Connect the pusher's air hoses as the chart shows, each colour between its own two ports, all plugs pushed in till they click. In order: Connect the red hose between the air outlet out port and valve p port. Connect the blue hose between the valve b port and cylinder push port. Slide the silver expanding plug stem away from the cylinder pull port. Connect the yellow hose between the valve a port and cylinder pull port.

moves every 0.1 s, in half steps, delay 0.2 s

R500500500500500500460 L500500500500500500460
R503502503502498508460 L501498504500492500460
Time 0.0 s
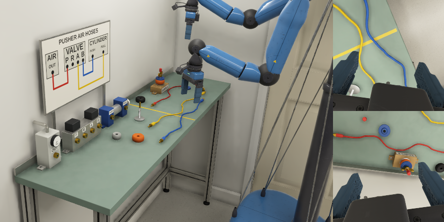C524 R536619770495600498493498400094e612588755 L537664667496600501550503414094e615625650

R508508508506494519460 L502494510500480502460
R522518515511488522500 L503486522501458504500
R538526522517482519460 L506482534501434506460
R547532528519478510460 L507482541502416508460
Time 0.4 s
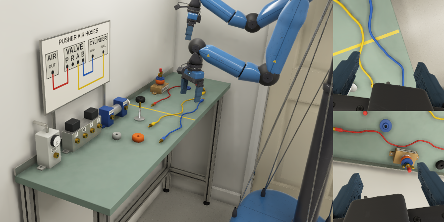C524 R537621772486599501497501400084e615592755 L537664668495600501560504420085e615625650

R552536531517474502467 L508488543504404507467
R552538531516474496500 L506494544506400509500
R554538531515474493500 L504498544509400510500
R554538531516474490500 L504498544511400512500
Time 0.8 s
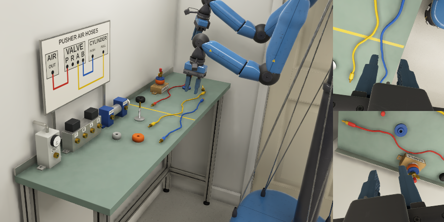C524 R547628778478597510514514402030e628605754 L539660677490599497596509474030e616625651

R556538530516474490500 L504498546513398511500
R556538528514472489500 L506498546513398511500
R556538530513472487500 L506500544513400513500
R556538530513474485500 L506500544516400515500
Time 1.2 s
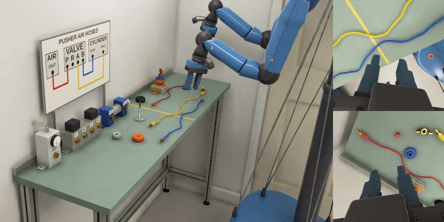C524 R559636785482597518535523409030e638612753 L540660688484599495586517548030e616625654

R556538528511474483500 L506498546518400514500
R556536528511472483500 L504498546520400514500
R556536530511472483500 L504500544522402515500
R558538530511474483500 L506498544522402517500
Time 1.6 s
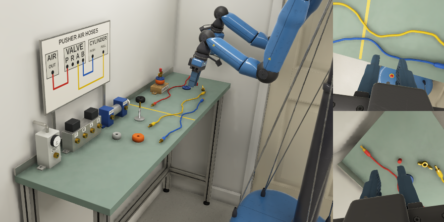C524 R570644791488597523553526419030e647617753 L541660696479597492536516592030e616625657

R556538528509474486500 L506498546522402517500
R556536528509472488500 L506498546525404519500
R554534531510474490500 L506500544525408519500
R547532526510478491500 L505498538522422517500
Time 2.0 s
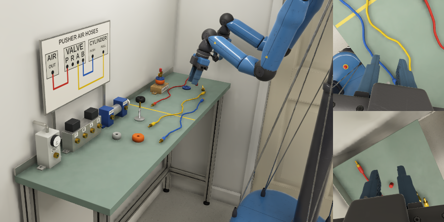C524 R582652797494596528572524435030e656621751 L542660706473596489462500593030e615624661

R535524519509484494500 L505498530519442512500
R521514512505490497500 L502500518512464508500
R509506504 L502500508505484503500
hold
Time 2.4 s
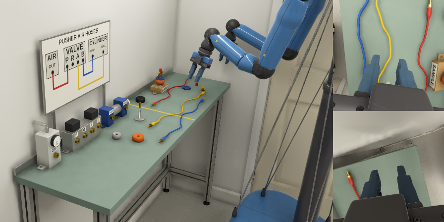C524 R593659803495594534584523450030e665624749 L543660715468594487417479552030e614623665

hold
hold
hold
B502500501
B507501504
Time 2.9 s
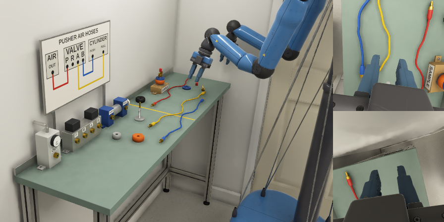C524 R593660804495594535584523451030e666624749 L543660716468594487416478549030e614623665

L498500500 B514503507
B520504510
R494502501500500498500 B525505512
B529505515
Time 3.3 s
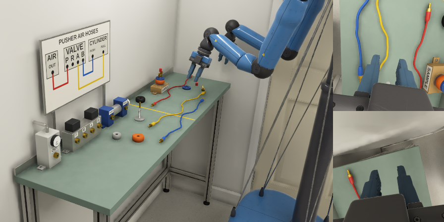C524 R591659803494594535585523452030e662624750 L541659715467594487415477548030e611623666

B532506516
B533506517
B532506516
R500500500 B529505515
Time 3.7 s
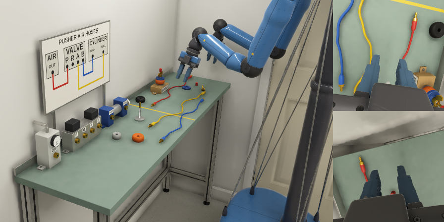C524 R572660804493594534587523456030e648624753 L526660714468594485413478544030e600623667

B526505514
B521504512
B516503508
B509502504
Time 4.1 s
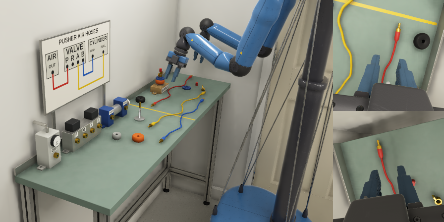C524 R554660804492594534589522460030e632624756 L512660711469594484411478540030e588623668

hold
hold
R505508506500500498496 L500508496498500498496
R501524514500500496500 L491526495498500496500
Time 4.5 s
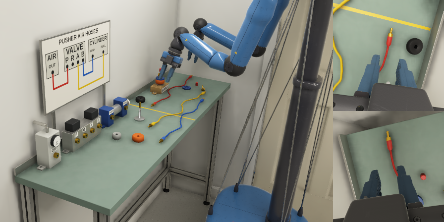C524 R547660803491594534590522461030e626624757 L507660710470594483410478539030e584623668

R499546528497502490500 L477550490495500492500
R498564538497502486500 L468568487493502489500
R499574542496502484500 L466576486491502487500
R501574542497502486500 L468576485491500487500
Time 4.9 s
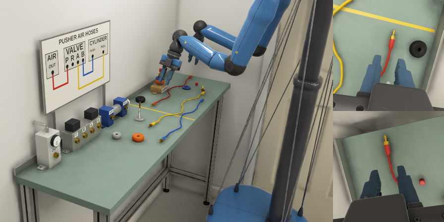C524 R548665806495594533590519461030e624624758 L506666708472594481410482539026e582622669

R504568536499502488500 L477566488493500491500
R505558526499500492500 L485554492495502494500
R503542514 L491540495
R500530504500500500500 L498528498500500500500
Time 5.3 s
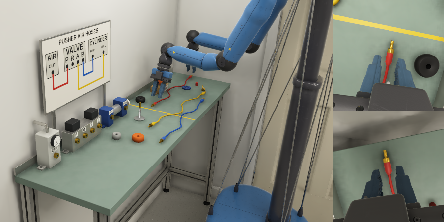C524 R548682815506595531591507459026e617621763 L499682705482595475409493540026e574619673

R500518500 L500518500
R500510498 L500508500
L500502500
hold
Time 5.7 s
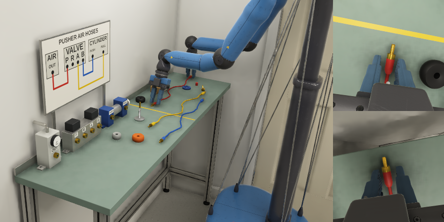C524 R548689817508595530591506459026e615620765 L498689705483595474409495541026e571618674

hold
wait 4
R498498500
hold
hold
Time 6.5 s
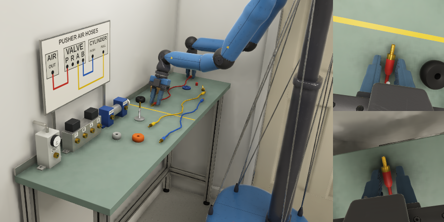C524 R548690817508595530591506459026e615620765 L498690705482595474409494541026e571618674

hold
R500502500 L498502500
R498504500500500500474 L496502500500500500474
L496502500
R498500500
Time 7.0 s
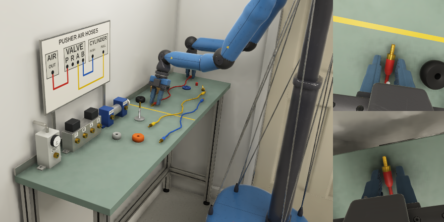C524 R548690817508595530591506459026e614620765 L497690705482595474409494541026e571617674

hold
hold
hold
R500498500 L500496500
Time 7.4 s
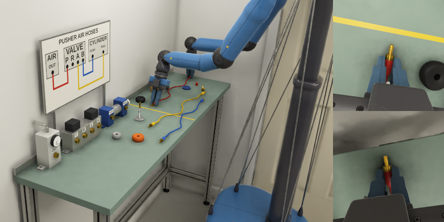C524 R548690817508595530591506459012e614619765 L497690705483595474409494541013e571617674

R500486498 L500484500
R500468498 L500468500
R500442498 L502442500
R500418496500498500500 L502418498500502500500
R498404480500492500500 L501406490500508500500
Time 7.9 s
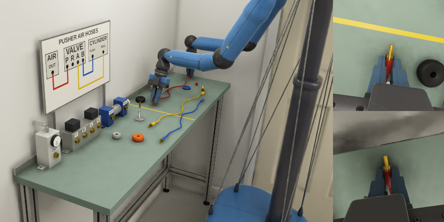C524 R547687817508595530591506459012e615620765 L497687705482595474409494541013e571618674

R492402463500484502500 L500402482500516502500
R486408445500476504500 L501408474498524502500
R483414431500470504500 L501414468498528502500
R482422422500468504500 L500422464496532500500
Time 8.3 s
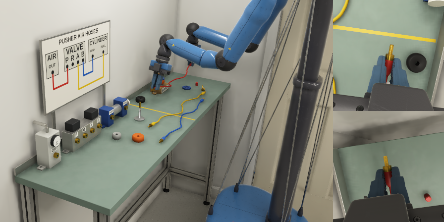C524 R546667813504595531593507465012e617621763 L497667703480595476412493547013e574619671

R477432416498464504500 L500432462496536500500
R476456412498462504500 L500454462496538500500
R476478410498462504500 L502478460496538500500
R478492410498462502500 L502492460496538498500
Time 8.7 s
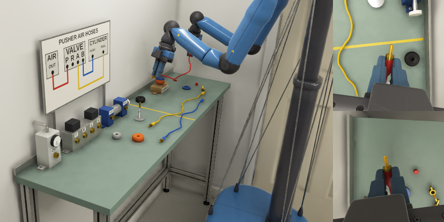C524 R543652799494595531598511485012e618622758 L497652697474594480424493564013e577621667

R478498410498462502500 L502498462494538499500
R478500410498462502500 L502500462494538497500
R478500410498462500500 L502500462496536496500
R478500410498462500500 L502500462496536498500
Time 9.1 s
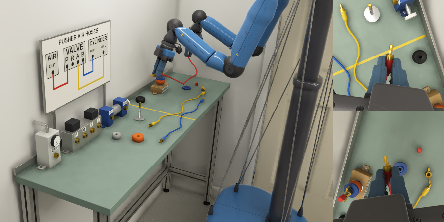C524 R537647776482595527598513517012e621623753 L498647687469594486449496586013e581623662

R476500410498462502500 L502500462496538498500
R478498410498462502500 L504500461498538498500
R480498410498462502500 L502498462498538498500
R480500410498462504500 L504498461496538498500
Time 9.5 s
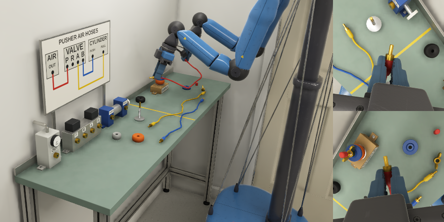C524 R533647756475595520588514544012e621623748 L498647678467594492475500597013e585625658

R478500408496462504500 L504500461496538498500
R478498408496462502500 L504500463498536500500
R480498410498462502500 L502500464498536500500
R480500410498462504500 L502500462496538498500
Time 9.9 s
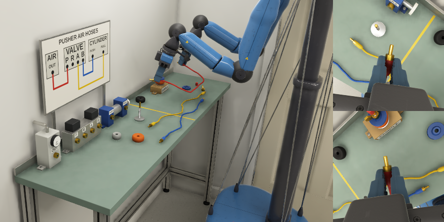C524 R528647736468594511572517568012e619622744 L499647670467594500504502600013e588625654

R481500414498464504500 L504498463496536498500
R485498431498470504500 L503498472498528500500
R491498451498478502500 L502500480500520500500
R495498474 L503500490500510500500
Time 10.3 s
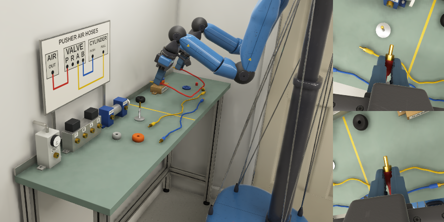C524 R524647719465594502552518583012e615621740 L499647663469595506529503596013e590626652

L502498496498504500500
R502500502498500500500
hold
hold
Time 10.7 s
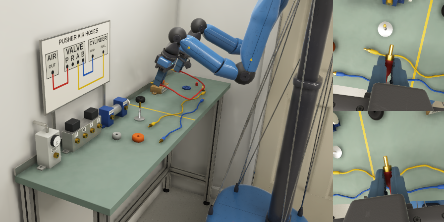C524 R522647709464593496541519589012e614620738 L500647659469595510541504591013e590626651

L500500500
hold
B501503500
B501508500
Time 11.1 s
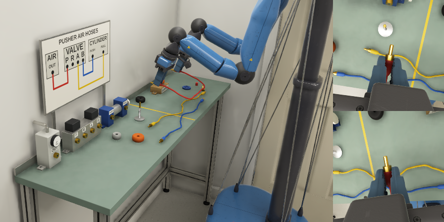C524 R522647710464593496541520589012e614620738 L500647659469595509541504591013e590626651

R498500498 B501514500
B502519500
B502525500
B502530500
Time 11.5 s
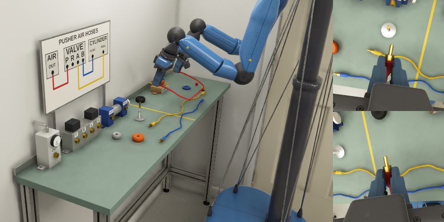C524 R520647707464593495541520589012e613620735 L498647656469595509541505591013e588626648

B503534499
B504539499
B504543500
B504547500
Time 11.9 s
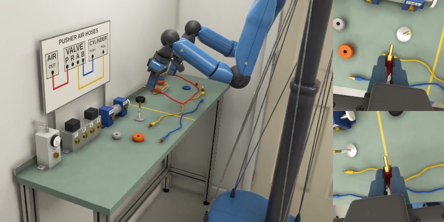C524 R514647694464593496541520589012e606620724 L491647643469595509541504591013e582626637

B504550499
B504553499
B505555499
B505557499
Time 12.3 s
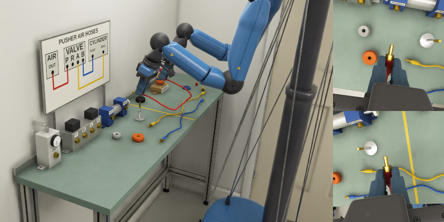C524 R504647676464593496541520589012e597620706 L481647625469595509541504591013e572626619

B505559500
B505560500
B505560499
B505560499
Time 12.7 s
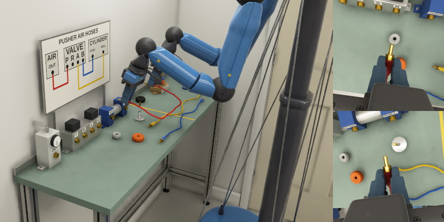C524 R493647656464593496541520589012e585620684 L470647605469595509541504591013e560626597

B505559499
B505558499
B505556499
B505554500
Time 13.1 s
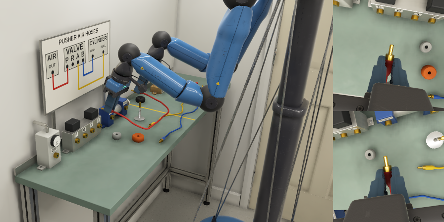C524 R480647633464593496541520589012e572620661 L457647582470595510542504591013e548626574

B504550500
B504548499
B504544499
B503540500
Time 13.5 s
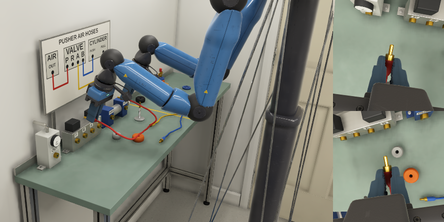C524 R467647610464593496541520589012e561620640 L444647559470595510542504591013e536626553

B503536500
B503531499
B502526499
B502520500
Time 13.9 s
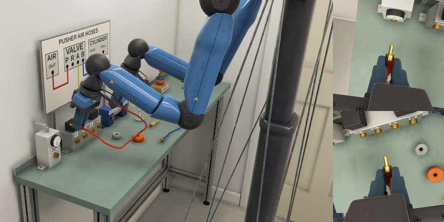C524 R459647595464593496542520589012e552620624 L436647544470595510542504591013e527626537

L502498504500500500500 B502515500
B501510500
hold
hold
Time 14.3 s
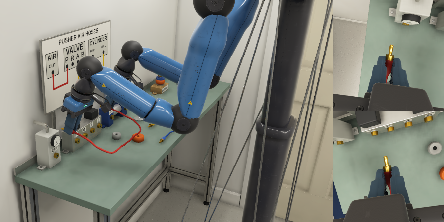C524 R455647587464593496542520589012e548620616 L432647537470595510542504591013e522626529

hold
hold
hold
hold
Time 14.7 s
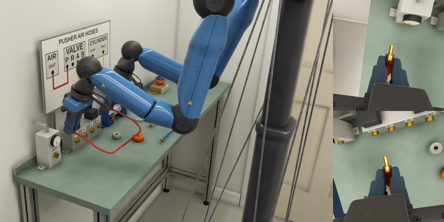C524 R455647587464593496542520589012e547620615 L432647537470595510542504591013e522626528

R496512498 L498512498
R494526501 L494526501
R490546503 L490546501
R486562504500498500500 L486562504
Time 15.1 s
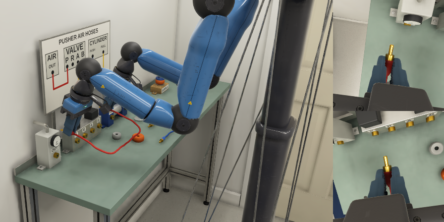C524 R455649587464593496542520589012e547620615 L432649537470595510542504591013e522626528

R482574504 L484574502500498500500
R480576502 L482576502
R482572502 L484572502
R486562502 L486562500
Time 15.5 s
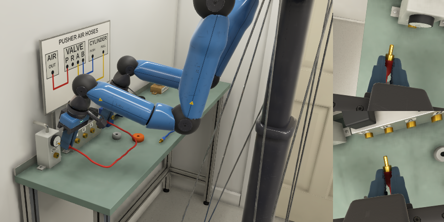C524 R451663588464593496541519589012e547620615 L428663537470595510541504591013e523626528

R490540503500498500500 L492542499
R496520502 L496520500
R500506500 L500506502
hold
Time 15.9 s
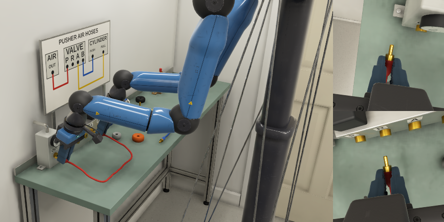C524 R448675588464593496540519589012e546620615 L425675537470595510541504591013e523626528

R500500500 L500500500
hold
R498500498 L500500500
R493500493 L501500508
R486502486 L503502522500500498500
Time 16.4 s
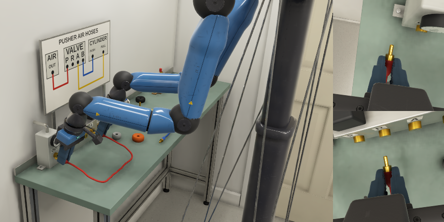C524 R448676588464593496540519590012e546619615 L425676538470595510541504591013e523626528

R471508473 L503510540
R462518464 L502518552500500498500
R464520466 L502522548
R471520475498500500500 L500522536500500498500
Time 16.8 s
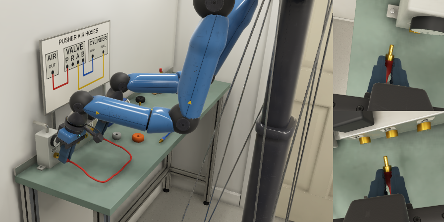C524 R445677585464593496540519589012e541617613 L426677542471595509541504591013e522626529

R478512488 L495514523
R486504500 L490504513
R485500508 L485500510
R481500510 L481498510
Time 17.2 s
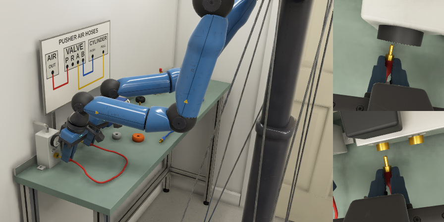C524 R438681580464593495540520589012e533612609 L425681551472596509541504591013e520625530

R481498508 L483498508
R487498506 L487500506
R489498505 L488500503
hold
